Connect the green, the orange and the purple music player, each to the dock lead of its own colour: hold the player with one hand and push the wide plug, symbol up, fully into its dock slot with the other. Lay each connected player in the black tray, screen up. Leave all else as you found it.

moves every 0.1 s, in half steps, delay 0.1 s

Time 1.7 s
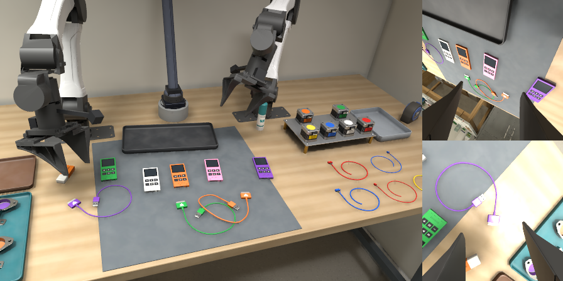C534 R431633410517592466465473410075 L522628474465578449590544505075

hold
R504502504498496502500 L503504488500500498500
R511506509497488506500 L509512469501500494500
R526510519493474513500 L512524438504498485500
R541516530488460521500 L514532404506498479465
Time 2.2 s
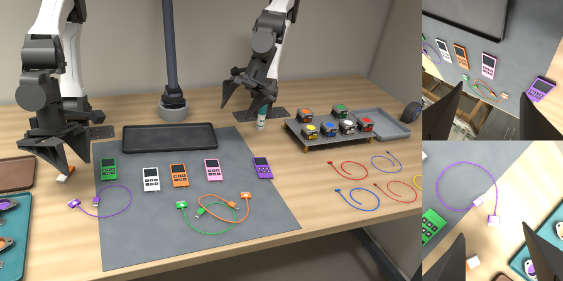C534 R432633411516592465469471409075 L523629471467580449591541506075

R554516538487450526500 L519542379507500475500
R561516542485442530481 L528550368509500471500
R563518542485440532500 L534554368511500471500
R563522542486438534500 L535554372513500468500
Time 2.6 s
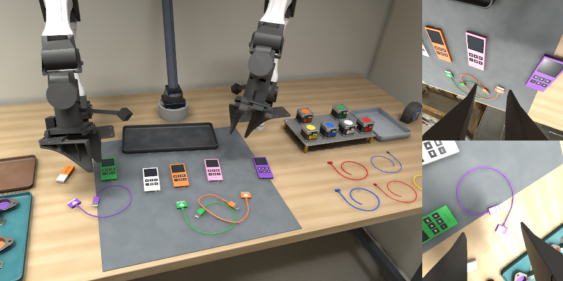C534 R442636417513592463502463407060 L526636451480586453596527508040

R563522540486438534500 L535554376515498470500
R564516535483438532500 L535554378513498470500
R566514535483438532500 L531550396511498475500
R570512537483438530500 L522540421510500479500
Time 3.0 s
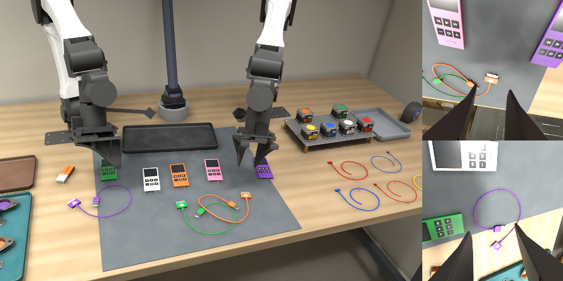C534 R453639424510591459541459419056 L531645430496591459599509510040

R570514537483438530500 L513528450
R564516537483440530500 L509516473505500493500
R554514532485448526500
R541510526488460519500 L504504498502500498500
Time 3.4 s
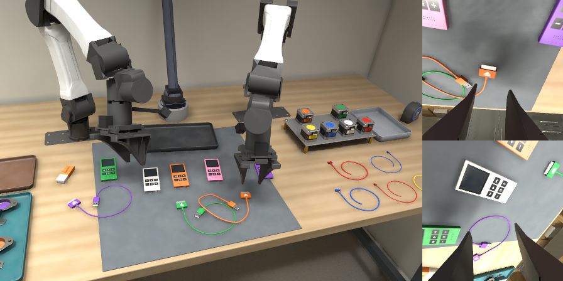C534 R464642430509588454574463443056 L533649421502592462599502510040

R526506515493476513500
hold
L504502500
hold
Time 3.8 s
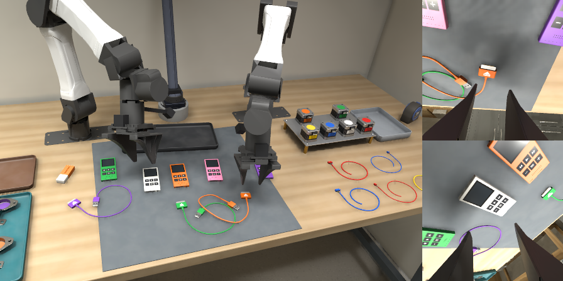C534 R468643433509588453583467455056 L533649421502592462599502510040

hold
L501508494500498498500
L497518486500496498500
L496534484
L495546487500496500500
L495546492
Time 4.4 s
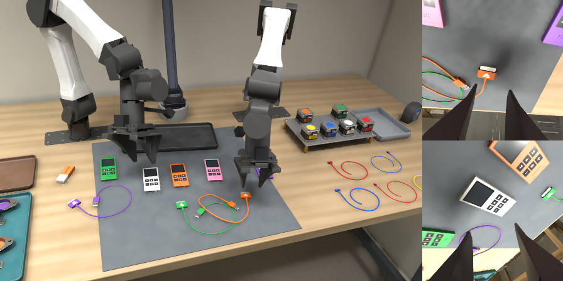C534 R468643433509588453583467455056 L533651420503592462599501511040

L496540498
L496528502502500500500
hold
hold
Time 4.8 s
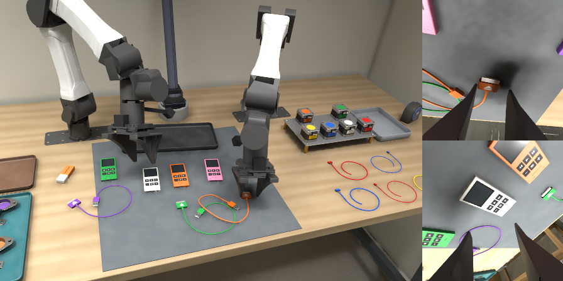C534 R468643433509588453583467455056 L532657419503592461599502512040

L500510502502500500478
hold
hold
hold
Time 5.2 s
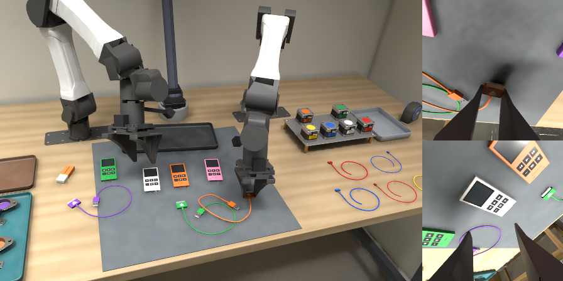C534 R468643433509588453583467455056 L532657419503592462599502512025

L498510502
hold
L498510502502500500490
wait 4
L494488501500494500500
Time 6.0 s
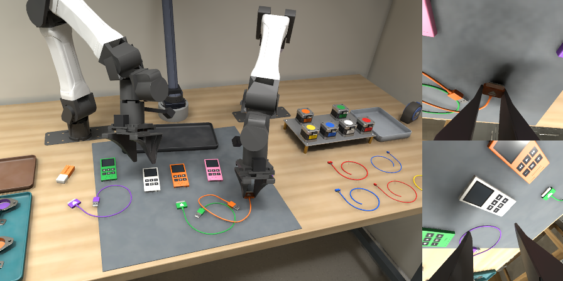C534 R468643433509588453583467455056 L532657419503592462599502512025

L492468499498488500500
L496460498498474500500
R504498500498496500500 L504462502498458500500
R509500505496492504500 L509476505498444500500
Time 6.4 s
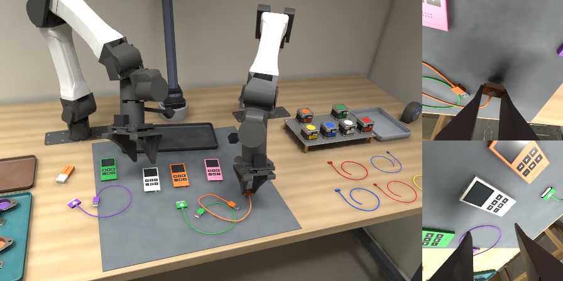C534 R468643433510588453583467455056 L531654419507593463598501522025

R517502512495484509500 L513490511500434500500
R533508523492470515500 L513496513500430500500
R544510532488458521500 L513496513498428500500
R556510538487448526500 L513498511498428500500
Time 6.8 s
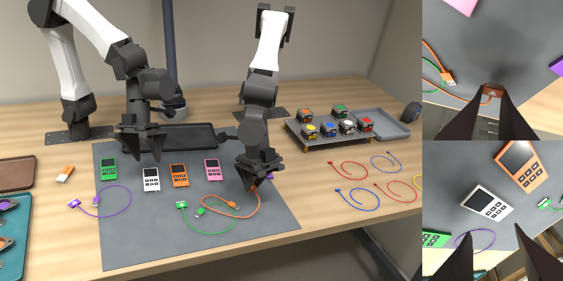C534 R471644436510587451590471467056 L534652421520593469582501557025

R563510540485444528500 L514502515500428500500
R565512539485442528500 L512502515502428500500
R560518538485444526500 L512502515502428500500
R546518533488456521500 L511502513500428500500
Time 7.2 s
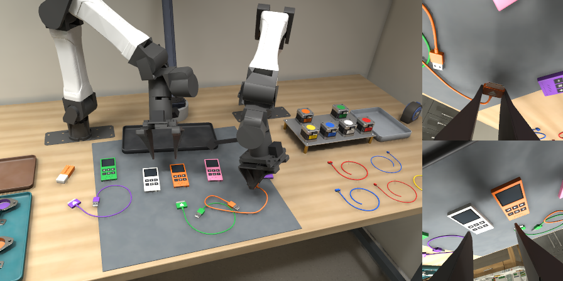C534 R482646442513584448599485500056 L537652424531593480550502586025

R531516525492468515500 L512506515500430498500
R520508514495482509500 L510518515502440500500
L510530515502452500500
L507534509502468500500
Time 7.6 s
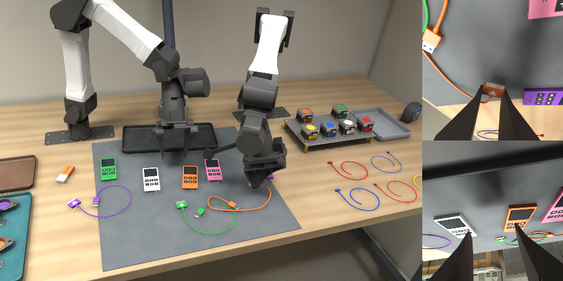C534 R486648446515584447598494518056 L538654426536593494514501599025

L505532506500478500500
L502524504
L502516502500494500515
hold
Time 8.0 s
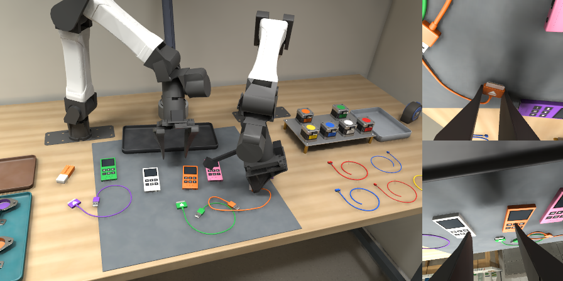C534 R486648446515584447598494518056 L538657426537593497502502600027

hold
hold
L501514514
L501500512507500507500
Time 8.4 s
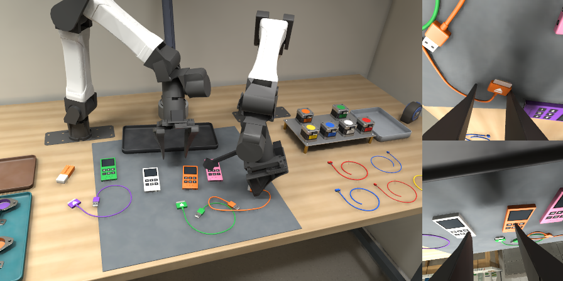C534 R486648446515584447598494518056 L538657425537593495502505600040

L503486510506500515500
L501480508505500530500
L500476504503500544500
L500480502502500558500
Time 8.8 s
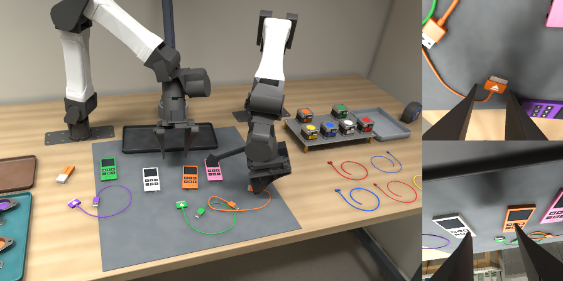C534 R486648446515584447598494518056 L539656426527596498502501600040

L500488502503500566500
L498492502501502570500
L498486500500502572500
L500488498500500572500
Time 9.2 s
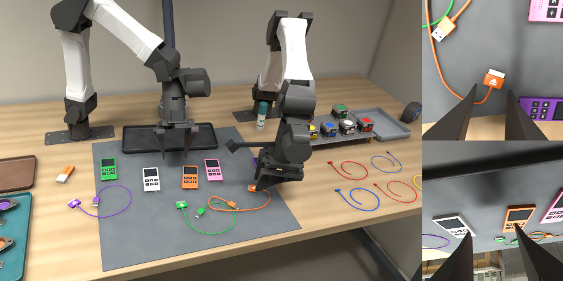C534 R486648446515584447598494518056 L538654427488599500502500600040

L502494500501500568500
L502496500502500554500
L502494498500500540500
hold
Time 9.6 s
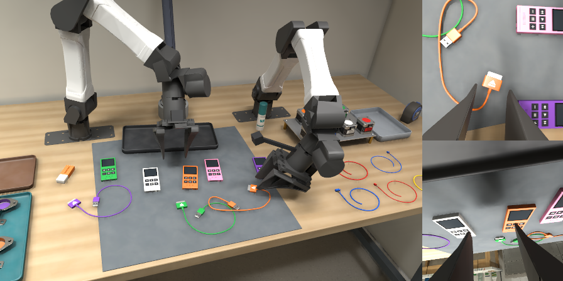C534 R486648446515584447598494518056 L538653427453588502502499600040

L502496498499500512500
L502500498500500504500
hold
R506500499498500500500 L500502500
